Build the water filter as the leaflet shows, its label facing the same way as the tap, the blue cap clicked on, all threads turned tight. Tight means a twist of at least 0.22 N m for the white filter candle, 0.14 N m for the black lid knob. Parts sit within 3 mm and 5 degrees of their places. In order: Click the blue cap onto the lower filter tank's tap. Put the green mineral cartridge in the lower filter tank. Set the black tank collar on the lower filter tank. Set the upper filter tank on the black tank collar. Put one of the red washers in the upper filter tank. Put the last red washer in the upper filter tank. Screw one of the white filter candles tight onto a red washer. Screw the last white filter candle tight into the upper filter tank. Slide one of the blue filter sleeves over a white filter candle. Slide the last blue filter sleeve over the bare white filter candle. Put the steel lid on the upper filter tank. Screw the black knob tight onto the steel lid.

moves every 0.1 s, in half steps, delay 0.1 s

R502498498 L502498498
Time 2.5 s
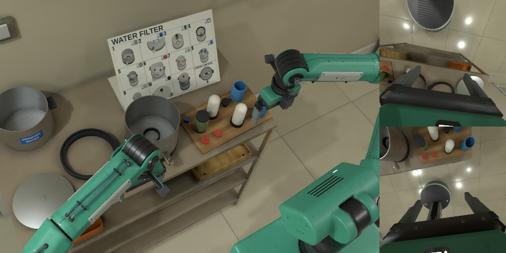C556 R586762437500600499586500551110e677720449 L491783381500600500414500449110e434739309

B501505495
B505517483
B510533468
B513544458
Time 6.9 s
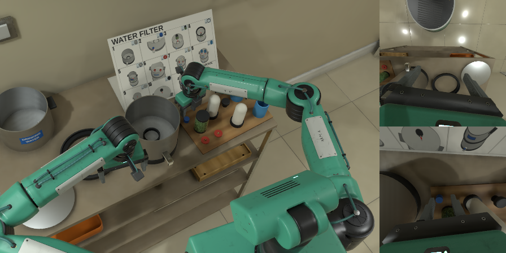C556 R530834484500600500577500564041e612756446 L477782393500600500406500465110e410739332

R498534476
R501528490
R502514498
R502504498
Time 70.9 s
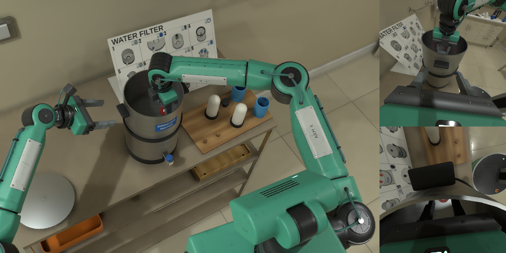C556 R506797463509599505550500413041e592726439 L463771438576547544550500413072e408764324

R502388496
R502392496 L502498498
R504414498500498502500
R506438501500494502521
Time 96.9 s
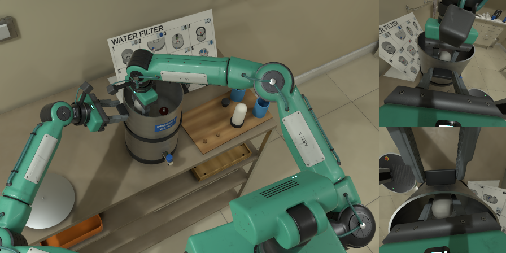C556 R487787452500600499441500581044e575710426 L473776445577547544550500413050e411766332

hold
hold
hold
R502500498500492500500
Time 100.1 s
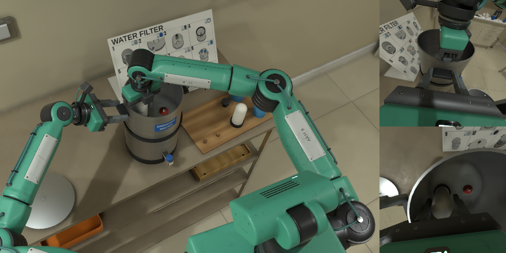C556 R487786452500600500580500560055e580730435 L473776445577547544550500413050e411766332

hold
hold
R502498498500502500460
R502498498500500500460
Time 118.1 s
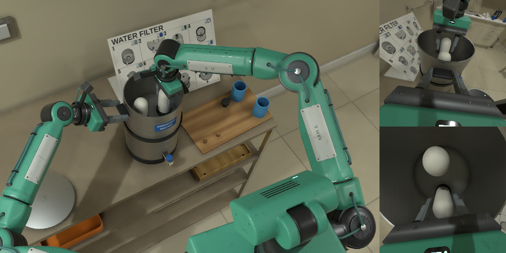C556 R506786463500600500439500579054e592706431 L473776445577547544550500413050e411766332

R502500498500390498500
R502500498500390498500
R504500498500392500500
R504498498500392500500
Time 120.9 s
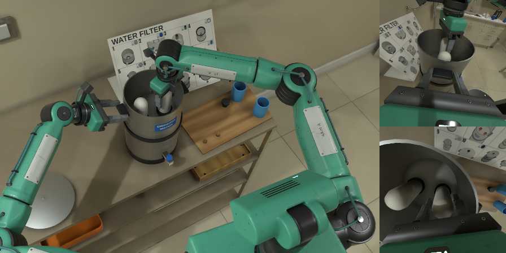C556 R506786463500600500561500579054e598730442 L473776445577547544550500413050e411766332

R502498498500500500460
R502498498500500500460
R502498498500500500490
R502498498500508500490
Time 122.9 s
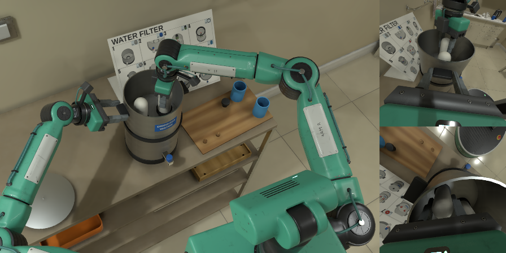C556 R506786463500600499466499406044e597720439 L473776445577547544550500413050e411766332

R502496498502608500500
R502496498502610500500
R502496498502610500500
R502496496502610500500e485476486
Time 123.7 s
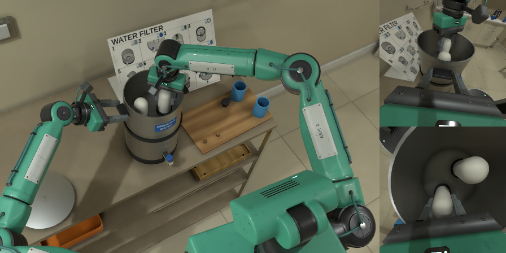C556 R506787463500600500407500536044e594710434 L473776445577547544549500413050e411766332

R500494498500610500500
R500494498500604500500e478478482
R500494496500582500500
R502494496502556500500
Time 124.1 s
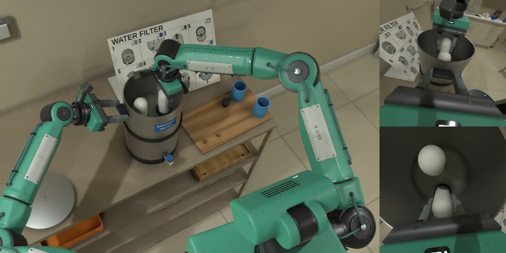C556 R506787463500600500458500591044e591706431 L473776445577547544550500413050e411766332

R502494496502528500500
hold
hold
R502494498502500500510
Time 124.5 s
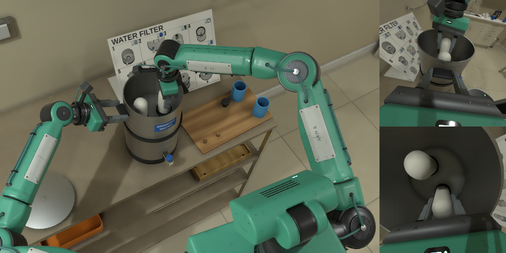C556 R506787463500600500476500597044e590703430 L473776445577547544549500413050e411766332

hold
hold
R502500498500500500500
R502500498500492500500
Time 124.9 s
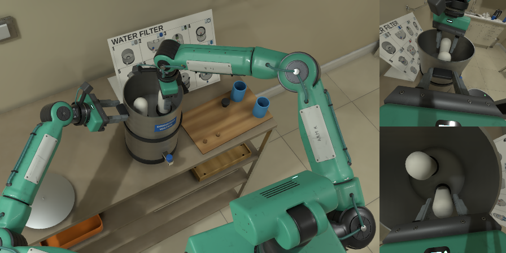C556 R506786463500600500476500597054e590703430 L473776445577547544550500413050e411766332

R504500498500456500500
R504498500500416500500
R504498500500394500500
R504498500500390500500
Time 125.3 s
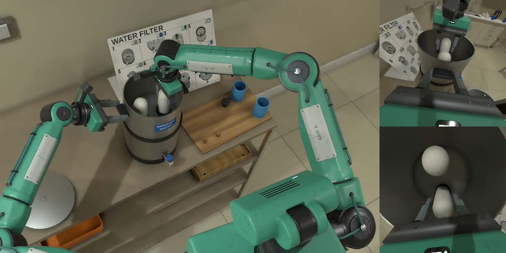C556 R506786462500600500447500585054e592705431 L473776445577547544550500413050e411766332

R504500498500390498500
R504498498500392498500
R504498498500392500500
R504498498500390500500
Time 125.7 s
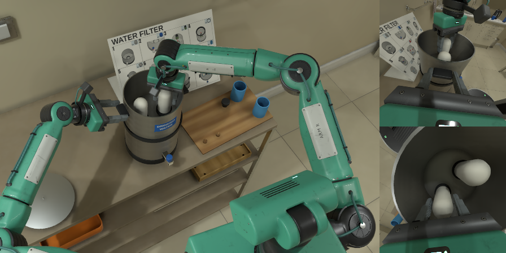C556 R506786463501600500401501511054e594711435 L473776445577547544550500413050e411766332

R502500498500390500500e501522508
R502498498500392500500
R504498500500392500500
R504498500500390500500
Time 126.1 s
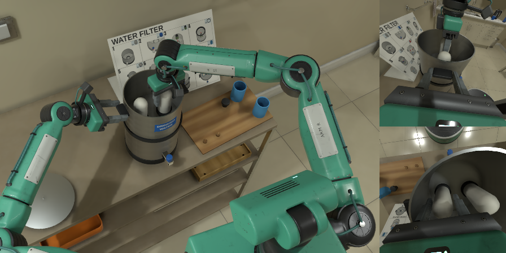C556 R506786462501600500423500436054e595715437 L473776445577547544550500413050e411766332

R504500498500390500500
R502498498500392500500
R502498498500392500500
R502500498500390500500e498518504
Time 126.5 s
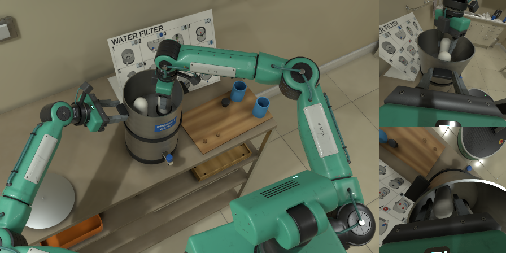C556 R506786463500600500492500400054e597720439 L473776445577547544550500413050e411766332

R504500498500390500500
R504498498500392500500
R504498498500392500500
R502498498500390500500
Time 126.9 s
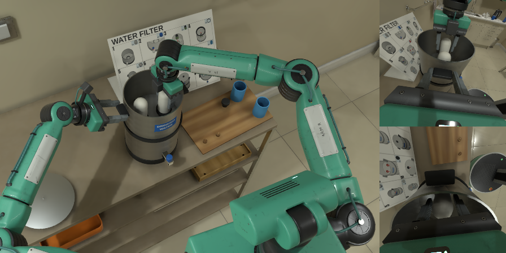C556 R506786463500600500566500425054e598723440 L473776445577547544550500413050e411766332

R502498500500390498500
R504498498500392498500e494512501
R504498498500392500500
R504498498500390500500
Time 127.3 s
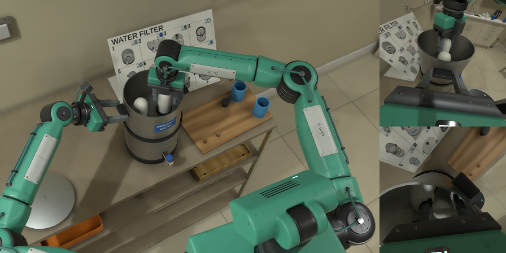C556 R506786463500600500600500496054e598727441 L473776445577547544550500413050e411766332

R502500498500390500500
R502500498500396500500
R502498498500418500500
R504498498500444498500
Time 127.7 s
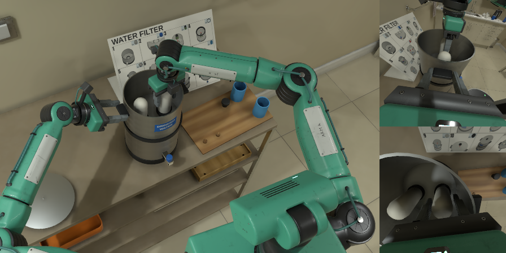C556 R506786463500600500575500567054e598730442 L473776445577547544550500413050e411766332

R502498498500472500500
R502498498500490500500
hold
hold
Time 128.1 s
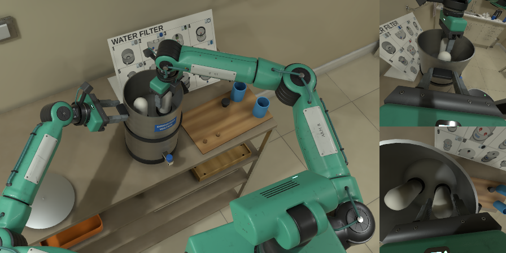C556 R506786463500600500561500579054e598730442 L473776445577547544550500413050e411766332

R504498500500502500460
R504498498500500500460
R504498498500500500460
R504498498500500500490
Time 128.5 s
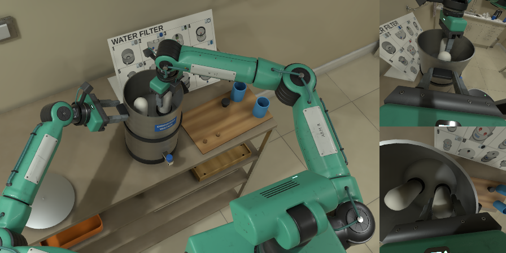C556 R506786463500600500561500579044e598730442 L473776445577547544550500413050e411766332

R504498498500508500490
R504498498500546500490e492494497
R504498498500584500500
R504498498500604500500
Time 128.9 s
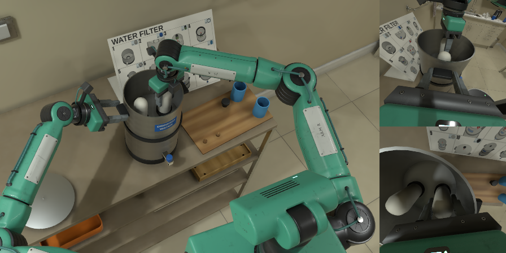C556 R506786463500600500577500564044e598730442 L473776445577547544550500413050e411766332

R504498498502610502500
R504498498502610502500
R504498498502610502500e492488497
R504498498502610502500
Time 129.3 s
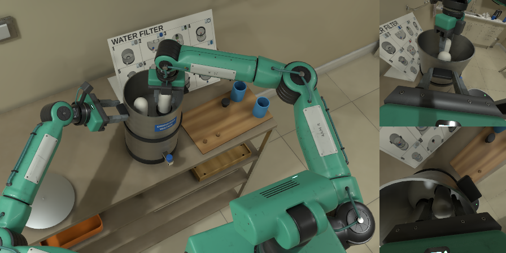C556 R506786463500600500600500491044e598728441 L473776445577547544550500413050e411766332

R504498498502610502500
R504498498502610502500e492484495
R504498498502610502500
R504496498502612502500
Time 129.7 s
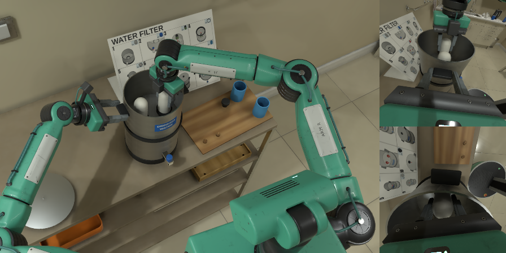C556 R506786463500600499562499422044e597724440 L473776445577547544549500413050e411766332

R504496498502612500500
R502496498502610500500
R502496498502610500500e491482491
R502496498502610500500
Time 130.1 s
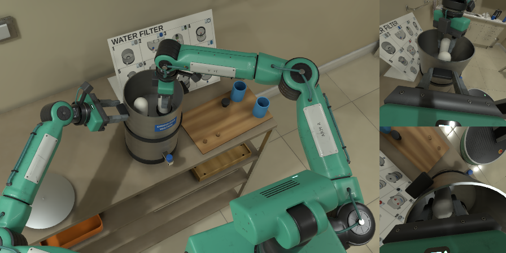C556 R506786463500600499486499401044e597721439 L473776445577547544549500413050e411766332

R504496498502608500500
R504496498502608500500
R502496498502610500500e487478489
R502496498502610500500
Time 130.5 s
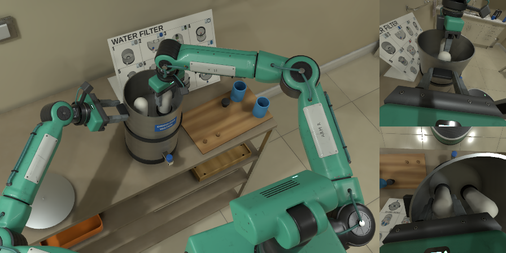C556 R506786463500600499419499441044e596717438 L473776445577547544549500413050e411766332

R502496498502610500500
R502496498502608500500
R502496498502610500500
R502494498502610500500
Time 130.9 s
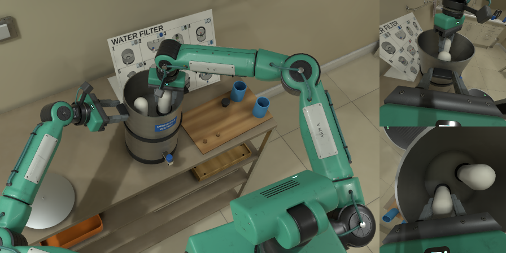C556 R506787463500600499401500517044e595712436 L473776445577546544550500413050e411766332

R502494498502608500500e480474482
R502494496502608500500
R500494496502604500500
R500494498500582500500
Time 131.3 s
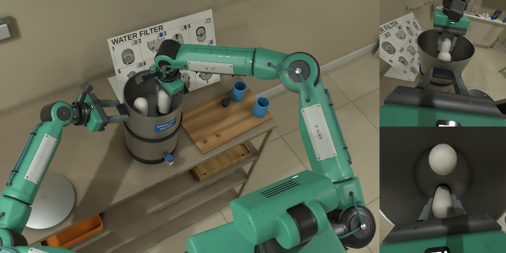C556 R506787463500600500444500583044e592707432 L473776445577546544549500413050e411766332

R502494498500556500500
R502494498500528500500
hold
hold
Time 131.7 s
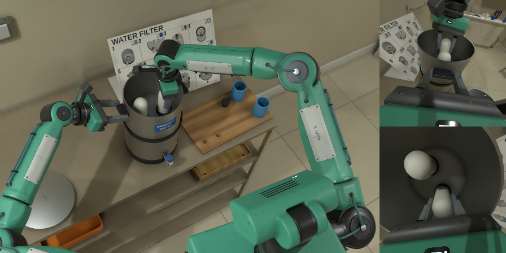C556 R506787463500600500476500597044e591704430 L473776445577546544550500413050e411766332

R502494498500500500510
hold
hold
hold
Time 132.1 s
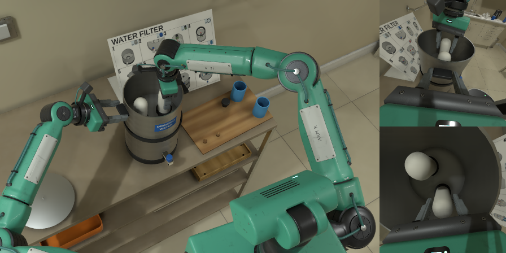C556 R506786463500600500476500597054e591704430 L473776445577546544550500413050e411766332

R504500498500492500500
R504500498500456500500
R504498498500416500500
R504498498500394500500
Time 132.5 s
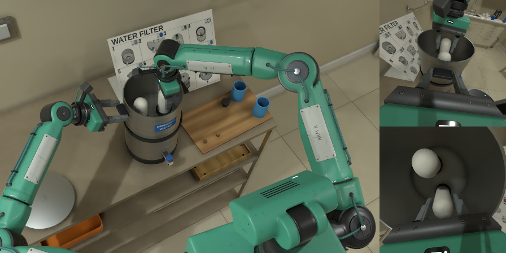C556 R506786463500600500464500593054e591705431 L473776445577546544550500413050e411766332

R504500498502390500500
R504500498502390500500
R504498498500392498500
R504498498500392498500
